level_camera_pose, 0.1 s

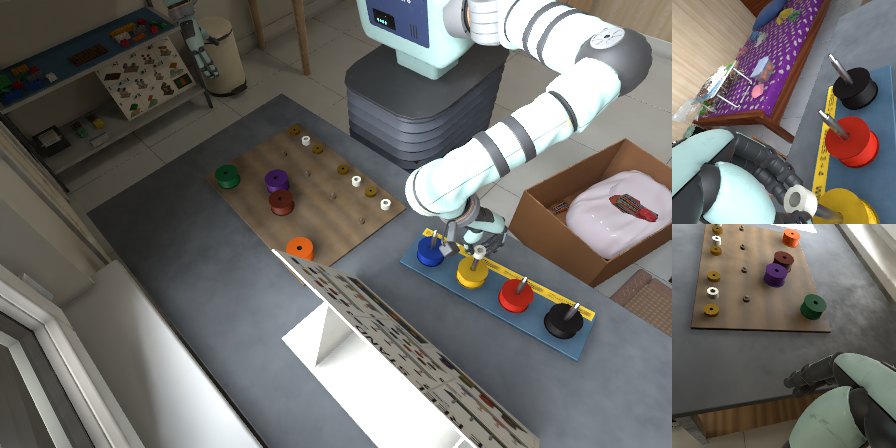R -363 599 1019, 30 89 33, 2 34 -94, 81, tips 13 -10 103, 18 89 104, 3 90 105. L 214 647 419, 0 100 0, -98 0 -17, 14, tips 13 -25 104, 21 -53 105, 6 -51 105. Base. Camera 1500, -6 80 60, 100 7 0
R409650505530589533502534406081t500500500i500500500m500500500 L553662355500600500402500483014t500500500i500500500m500500500 B500500500

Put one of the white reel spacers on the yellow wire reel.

L553664355500600500402500482000t501492498i499506498m500502499
